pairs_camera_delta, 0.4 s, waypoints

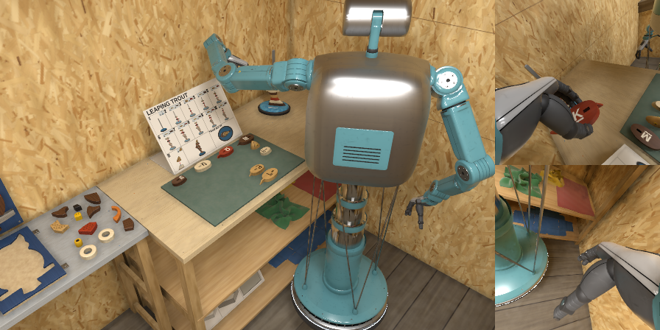R 730 239 1793, -5 93 38, -12 -38 92, 96, tips 15 -12 123, 21 106 124, 4 106 125. L -22 -384 1907, 14 90 41, -91 28 -31, 45, tips 16 -16 124, 21 -75 126, 4 -77 125. Base. Camera 1950, -5 -79 -61

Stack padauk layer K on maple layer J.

R: position x=+0 y=+0 z=+0 thumb thumb_x=+0 thumb_y=+0 thumb_z=+0 | L: position x=+50 y=-111 z=+12 rotation rx=-0.8 ry=-21.6 rz=-16.2 grip=-15 thumb thumb_x=+0 thumb_y=-6 thumb_z=-1 index index_x=+0 index_y=+5 index_z=-1 middle middle_x=+0 middle_y=+2 middle_z=+0 | base forward=+0 left=+0 turn_left=+0.0
